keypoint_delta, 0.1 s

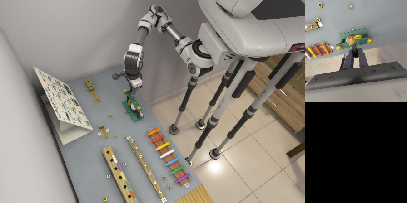R -19 881 705, 3 100 2, -51 0 86, 15. Base. Camera 1056, 8 81 59, 100 -10 0

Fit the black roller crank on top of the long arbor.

R500505500492500513508500487 B500500500
